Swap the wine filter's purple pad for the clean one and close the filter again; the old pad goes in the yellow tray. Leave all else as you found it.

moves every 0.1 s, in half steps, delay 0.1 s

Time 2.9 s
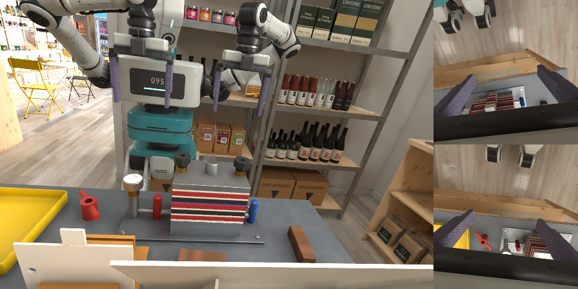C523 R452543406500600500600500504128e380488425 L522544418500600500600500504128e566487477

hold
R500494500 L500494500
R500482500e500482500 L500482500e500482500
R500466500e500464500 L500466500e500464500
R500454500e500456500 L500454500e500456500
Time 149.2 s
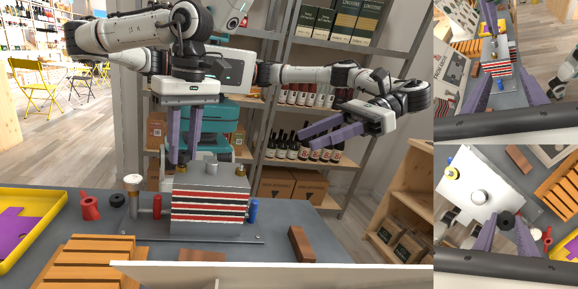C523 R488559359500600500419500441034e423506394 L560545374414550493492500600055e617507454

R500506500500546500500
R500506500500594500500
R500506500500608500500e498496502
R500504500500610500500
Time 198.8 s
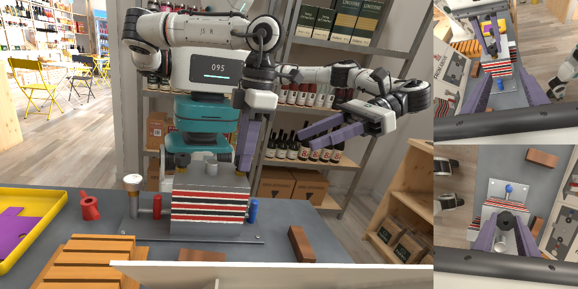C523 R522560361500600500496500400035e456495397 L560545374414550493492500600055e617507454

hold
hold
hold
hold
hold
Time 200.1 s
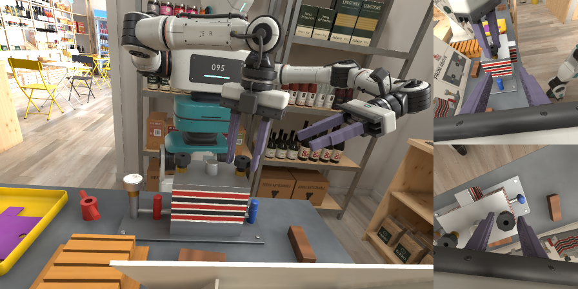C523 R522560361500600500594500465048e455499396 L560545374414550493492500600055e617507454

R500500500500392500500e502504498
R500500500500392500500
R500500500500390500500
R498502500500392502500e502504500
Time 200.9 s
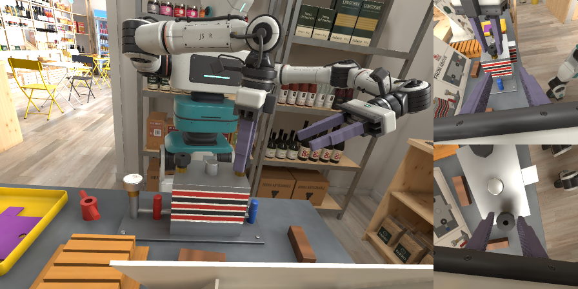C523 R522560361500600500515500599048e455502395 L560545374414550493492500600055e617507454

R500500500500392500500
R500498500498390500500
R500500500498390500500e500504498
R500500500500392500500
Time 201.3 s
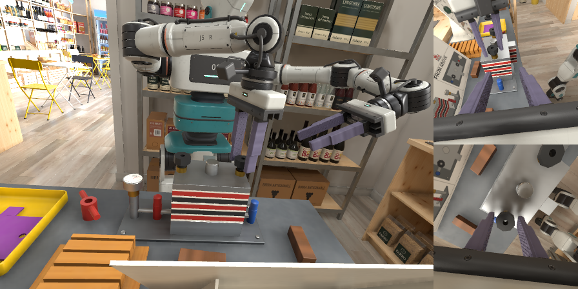C523 R522560361500600500444500583048e455503394 L560545374414550493492500600055e617507454

R500500500500392500500
R500502500500392500500e500500500
R500500500500392500500
R500498500498392500500
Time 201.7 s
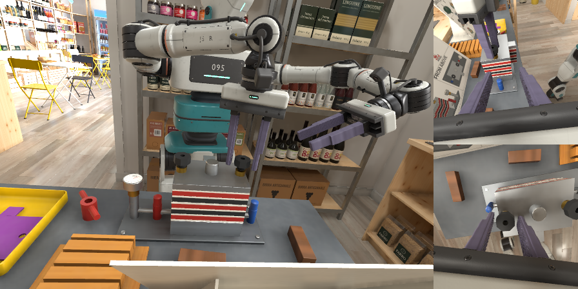C523 R522560361500600501400500504048e455504394 L560545374414550493492500600055e617506454

R500502500498392500500
R500500498500400500460e500498502
R500500498500438500460
R500500500500480500460
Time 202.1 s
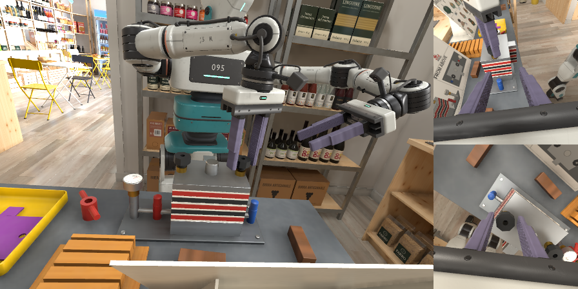C523 R522560361500600500420500440048e455504394 L560545374414550493492500600055e617507454

hold
R500500500500510500460
R498500500500548500500
R498500500500588500500
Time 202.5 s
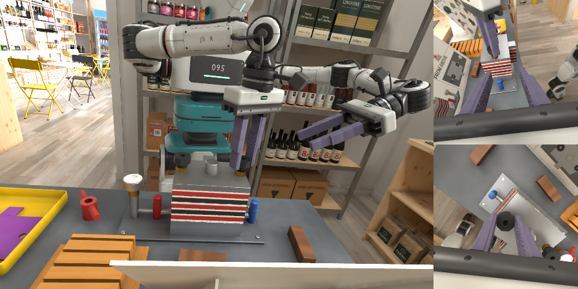C523 R522560361500600500416500446035e455504394 L560545374414550493492500600055e617507454

R500500500500604500500
R500500500500608500500e498496502
R500500500500608500500
R500500500500608500500e500492502
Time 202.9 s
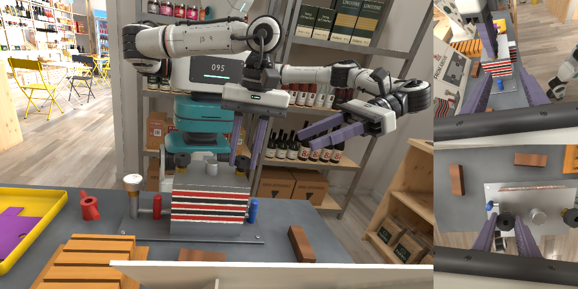C523 R522560361500600500403500522035e455504394 L560545374414550493492500600055e617507454

R500500500500608500500
R500500500500608500500
R500500500500608500500e498494502
R500500500500608500500
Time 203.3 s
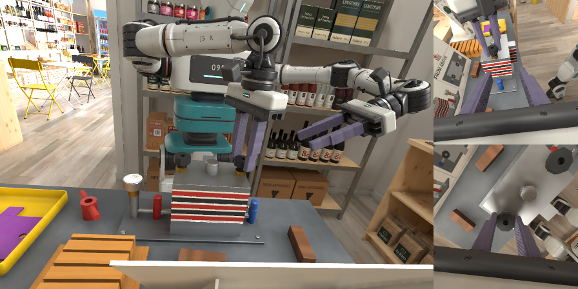C523 R522560361500600500451500587035e455503394 L560545374414550493492500600055e617507454

R500500500500610500500
R500500500500610500500e500494502
R500500500500608500500
R500500500500608500500
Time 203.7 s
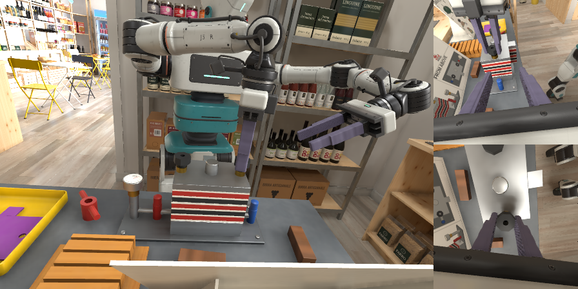C523 R522560361500600500532500595035e455502395 L560545374414550493492500600055e617507454

R500500500500608500500e500492502
R500500500500608500500
R500500500500608500500
R500500500500608500500e497490504
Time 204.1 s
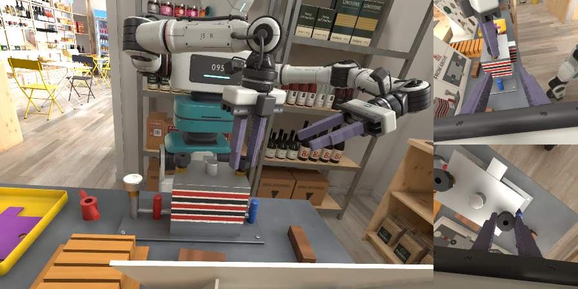C523 R522560361500600500595500530035e455501395 L560545374414550493492500600055e617507454

R500500500500608500500
R500500500500608500500
R500500500500608500500e500494502
R498500500500608500500
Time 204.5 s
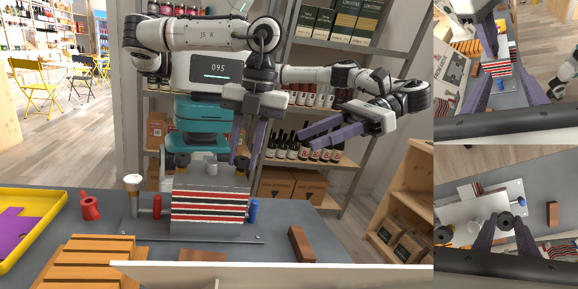C523 R522560361500600500586500450035e456499396 L560545374414550493492500600055e617507454

R498500500500608500500e497488504
R498500500500608500500
R498500500500608500500
R498500500500602500513
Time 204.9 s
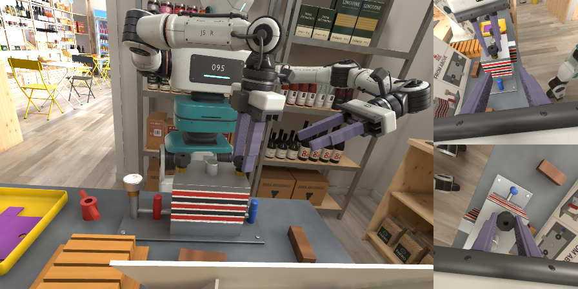C523 R522560361500600500521500402035e455497396 L560545374414550493492500600055e617507454

R498500500500564500500e502490502
R498500500500522500500
hold
hold
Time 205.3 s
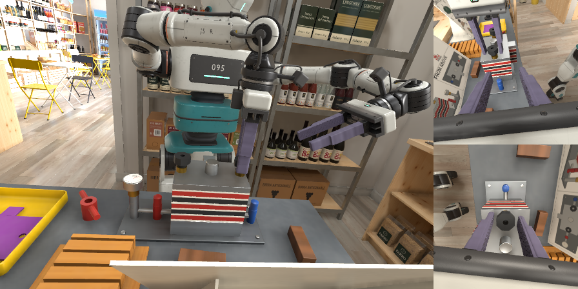C523 R521560361500600500492500400048e455496396 L560545374414550493492500600055e617507454

hold
R502500500500500500500
hold
R500500500
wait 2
R500500500500454500500
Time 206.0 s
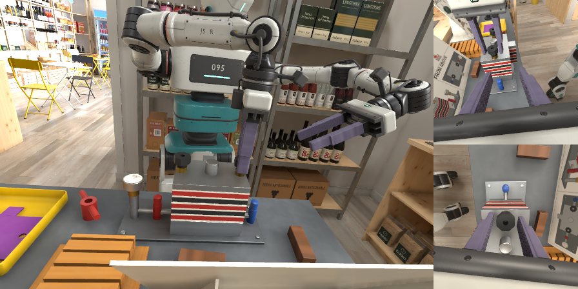C523 R522560361500600500492500400048e456496396 L560545374414550493492500600055e617507454

R500500500500406500500
R500500500500392500500
R500500500500392500500e498504500
R500500500500392500500
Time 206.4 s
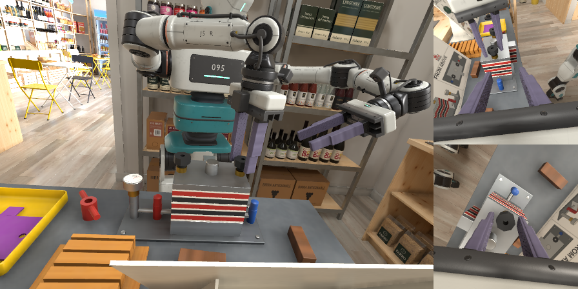C523 R522560361500600500556500417048e455498396 L560545374414550493492500600055e617507454

R500500500500392500500
R500500500500392500500e498504500
R500500500500392500500
R500500500500392500500
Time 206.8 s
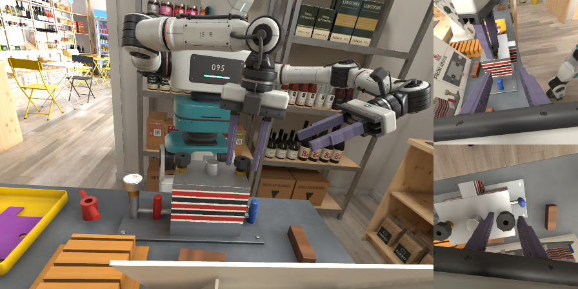C523 R522560361500600500599500485048e455499395 L560545374414550493492500600055e617507454

R500500500500392500500
R498500500500392500500e498504500
R500500500498392500500
R502500500498392500500
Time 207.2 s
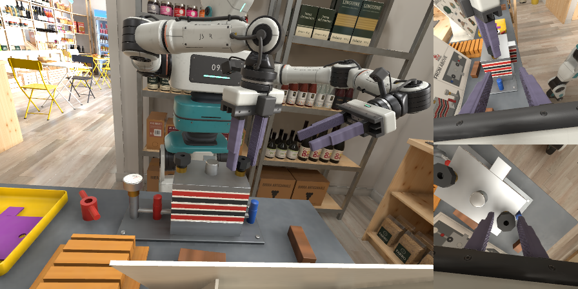C523 R522560361500600500570500571048e455501395 L560545374414550493492500600055e617507454

R500500500500390500500e502504498
R500500500500392500500
R500500500500392500500
R500502500500392500500e500504500
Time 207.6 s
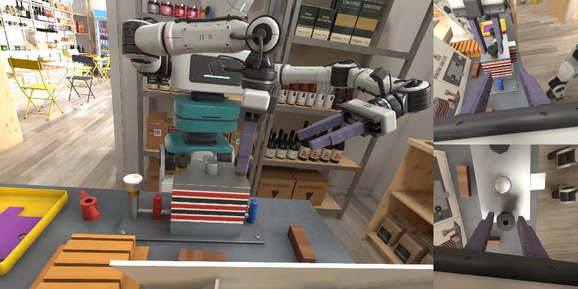C523 R522560361500600500504500600048e455502395 L560545374414550493492500600055e617507454

R500500500498392500500
R500498500498392500500
R500500500500392500500e502502500
R500502498500390500500
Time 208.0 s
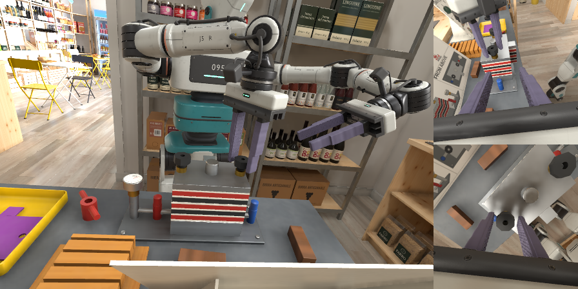C523 R522560361500600500429500570048e455503394 L560545374414550493492500600055e617507454

R500500500498390500500
R500500500498392500500
R500500500500392500500e502498500
R500500500500392500500
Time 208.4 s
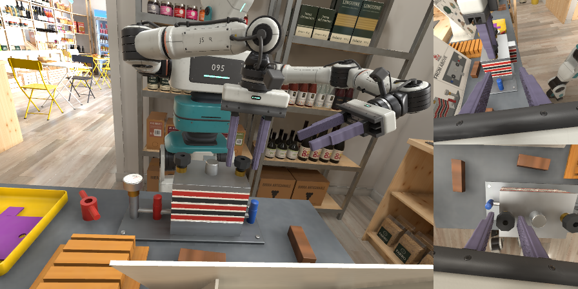C523 R522560361500600500400500494048e455505394 L560545374414550493492500600055e617507454

R500500500500400500460
R500500500500440500460
R500500500500480500460
R500500500500498500463
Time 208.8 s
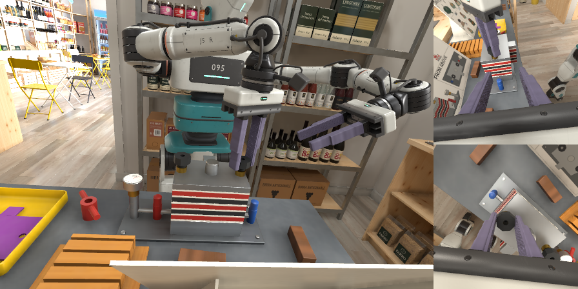C523 R522560361500600500420500440037e456505394 L560545374414550493492500600055e617507454

R500500500500510500500
R500500500500548500500
R500500500500588500500e498492502
R500500500500604500500
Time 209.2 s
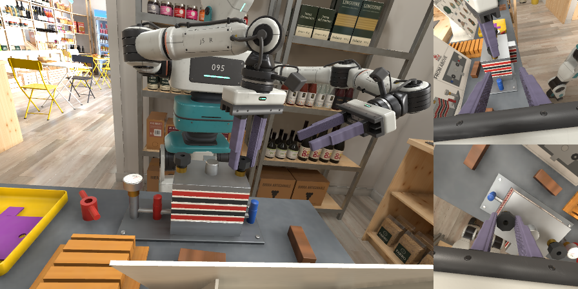C523 R522560361500600500408500462036e456505394 L560545374414550493492500600055e617507454

R498500500500608500500
R498500500500608500500
R498500500500608500500e500492500
R498500500500608500500
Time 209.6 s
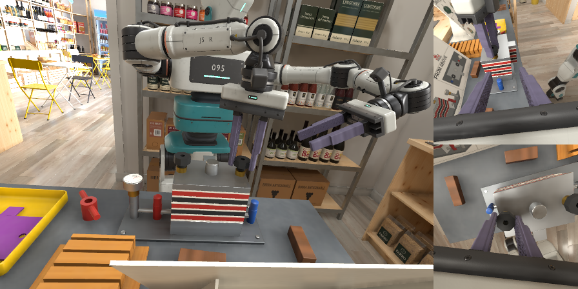C523 R522560361500600500409500542036e455504394 L560545374414550493492500600055e617507454

R498500500500608500500
R498500500500608500500e502492500
R498500500500608500500
R498500500502610500500
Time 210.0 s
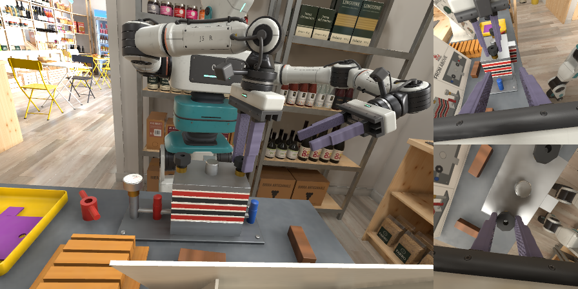C523 R522560361500600500470500595036e455503394 L560545374414550493492500600055e617507454

R498500500502610500500e500494502
R498500500502608500500
R498500500502608500500
R498500500502608500500e499490504
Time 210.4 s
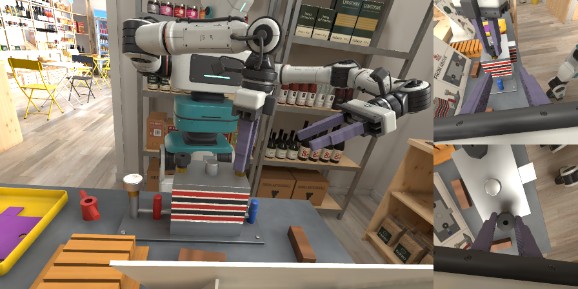C523 R522560361500600500551500586036e455502395 L560545374414550493492500600055e617507454

R498500500502608500500
R498500500500608500500
R500500500500608498500
R500500500500608498500e498492502
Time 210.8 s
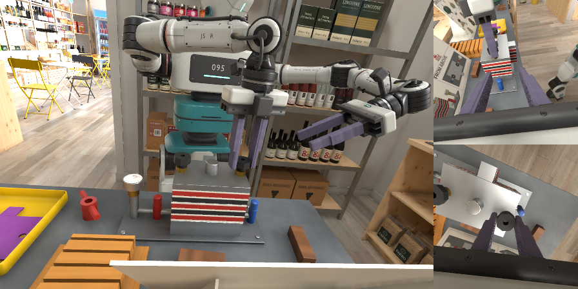C523 R522560361500600500598500520036e455500395 L560545374414550493492500600055e617507454

R500500500500608498500
R500500500500610498500
R500500500500608500500e497490504
R500500500500608500500
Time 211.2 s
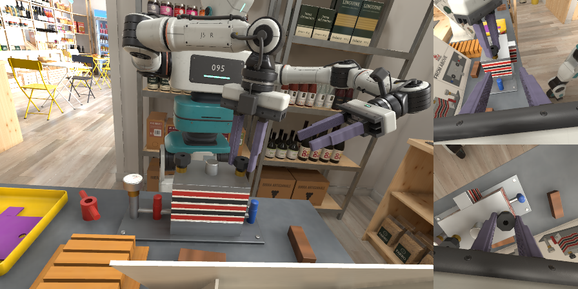C523 R522560361500600500581500441036e455499395 L560545374414550493492500600055e617507454

R500500500500608500500
R500500500500608500500
R500500500500602500512e499488504
R500500500500564500500
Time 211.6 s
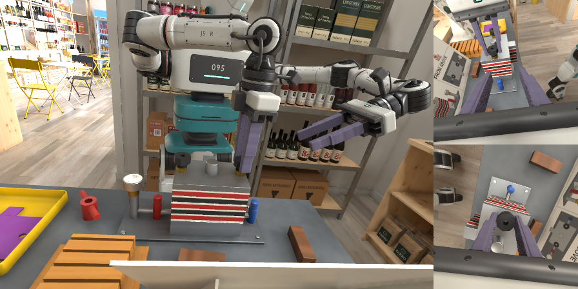C523 R522560361500600500511500401036e456498396 L560545374414550493492500600055e617507454

R500500500500522500500
hold
hold
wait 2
R500500500500454500500
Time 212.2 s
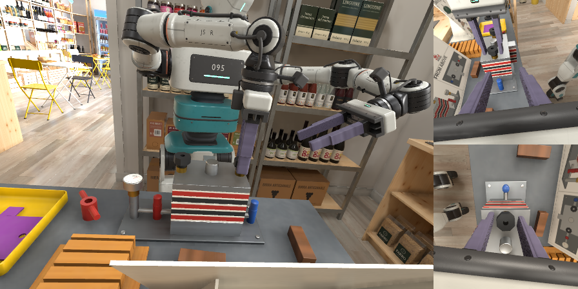C523 R522560361500600500492500400048e456496396 L560545374414550493492500600055e617507454

R500500500500406500500
R500500500500392500500e496506499
R500500500500392500500
R500500500500392500500
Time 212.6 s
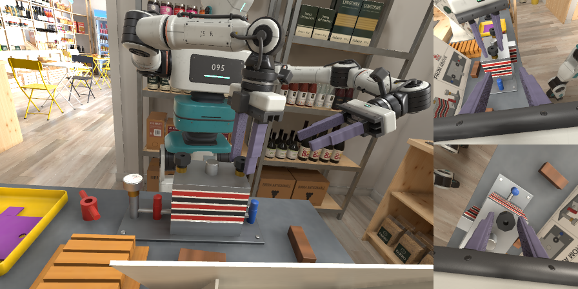C523 R522560361500600500564500423048e455498396 L560545374414550493492500600055e617507454

R498502500500392500500e498508498
R500500500500392500500
R500498500500392500500
R500500500500392500500e500504498
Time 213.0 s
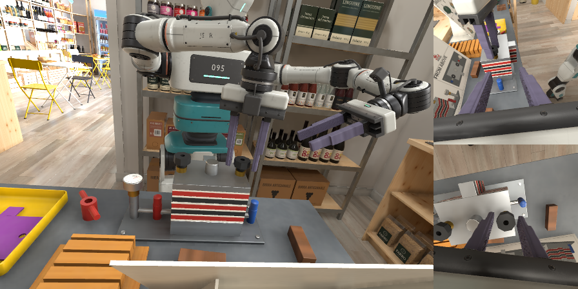C523 R522560361500600500600500496048e455500395 L560545374414550493492500600055e617507454

R500502500500392500500
R500500500500392500500
R500500500500392500500e500504500
R500500498498392500500
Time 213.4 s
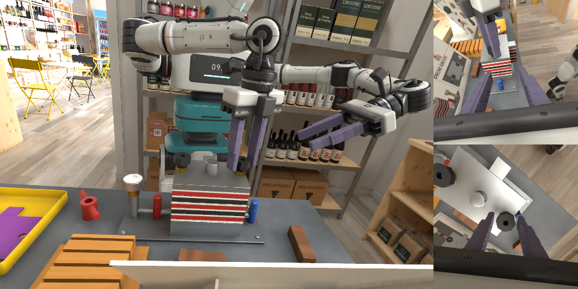C523 R522560361500600501577500564048e455501395 L560545374414550493492500600055e617506454

R500500500498390500500
R500500500500390500500
R500500500500392500500e502500500
R500500500500392500500
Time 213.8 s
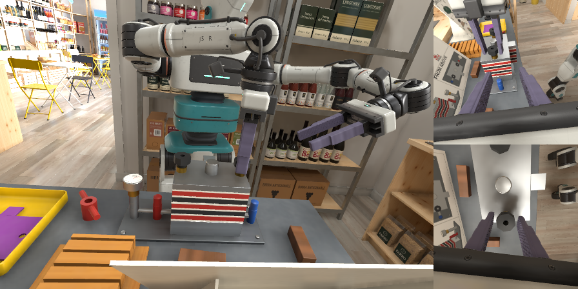C523 R522560361500600500504500600048e455503394 L560545374414550493492500600055e617507454

R500500500498392500500
R500500500498392500500
R500500500500392500500e500500500
R500500500500392500500
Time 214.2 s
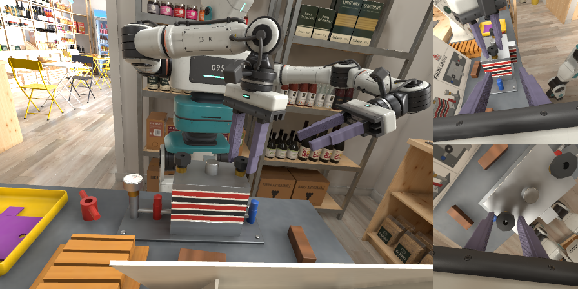C523 R522560361500600501422500562048e455504394 L560545374414550493492500600055e617507454

R500500500498392500500
R500502500498392500500
R500500500500392500500e502500500
R500500500500392500500
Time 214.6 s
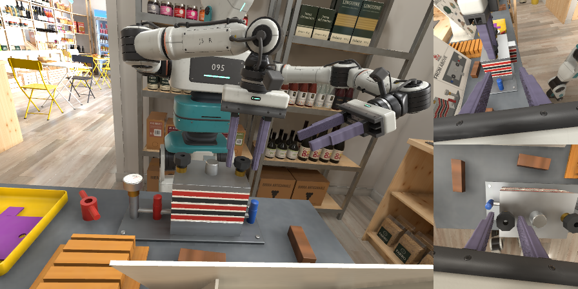C523 R522560361500600500400500494048e455505394 L560545374414550493492500600055e617506454

R500498500500398500460
R500500500500438500460
R500500498500482500460
R500500500
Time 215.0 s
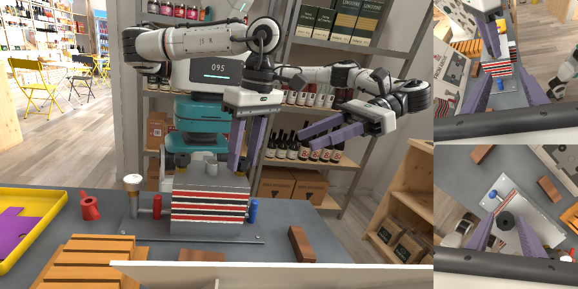C523 R522560361500600500420500439048e455505394 L560545374414550493492500600055e617507454

R500500500500508500460
R498500500500546500500e496492501
R498500500500588500500
R500500500500606500500
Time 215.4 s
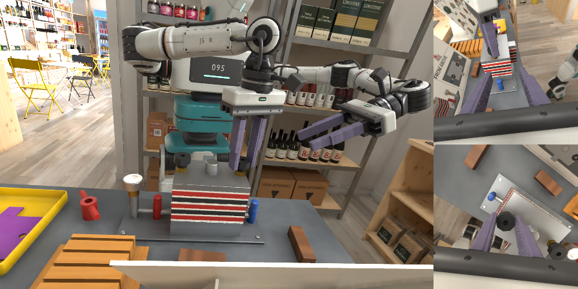C523 R522560361500600501408500461037e455505394 L560545374414550493492500600055e617507454

R500500500500608500500
R500500500500608500500e498492502
R498500500500608500500
R498500500500608500500
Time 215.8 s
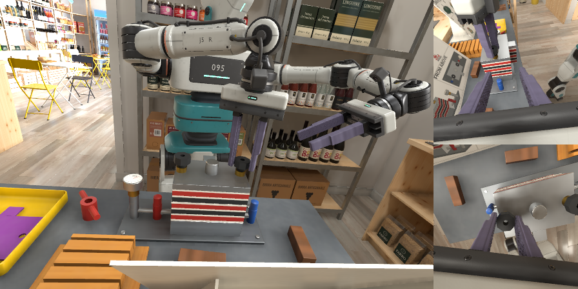C523 R522560361500600500414500551037e455504394 L560545374414550493492500600055e617507454

R500500500500608500500e502494500
R500500500502610500500
R500500500502610500500
R500500500502608500500e502492502
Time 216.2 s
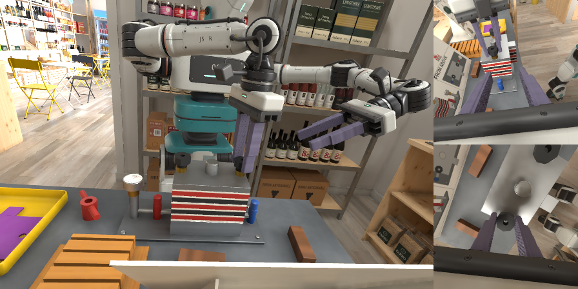C523 R522560361500600500470500596037e455503394 L560545374414550493492500600055e617507454

R500500500502608500500
R500500500502608500500
R500500500502608500500
R500500500502608500500e499492504
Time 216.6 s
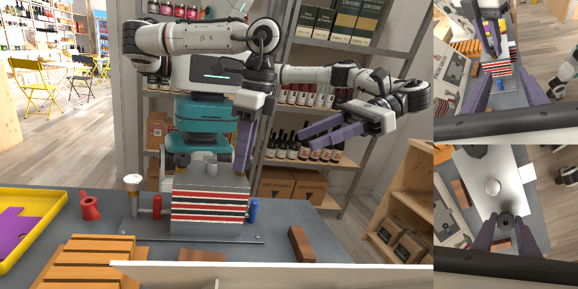C523 R522561361500600500551501586037e455502395 L560545374414550493492500600055e617507454

R500500500502608498500
R500500500500608498500
R500500500500608498500e498492502
R500500500500608498500
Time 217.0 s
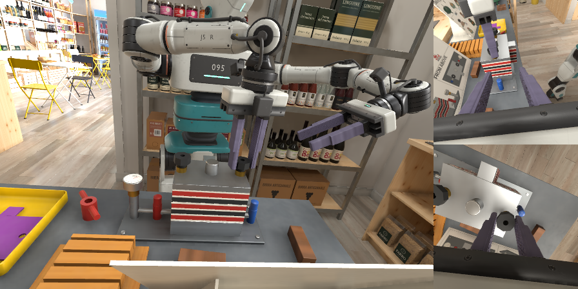C523 R522561361499600500599501510037e455500395 L560545374414550493492500600055e617507454

R500500500500608498500
R500500500500610498500e496490501
R500500500500610498500
R500500500500608500500
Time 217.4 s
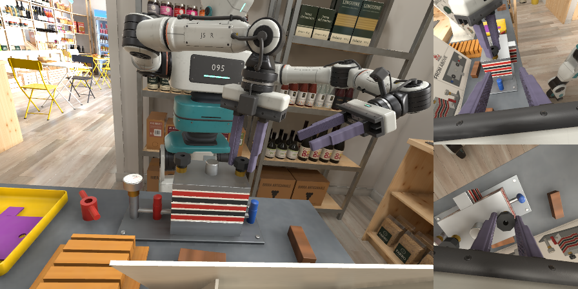C523 R522561361500600500581500441037e456499396 L560545374414550493492500600055e617507454

R500500500500608500500e497492504
R498500500500610500500
R498500500500602500500
R498500500500564500500
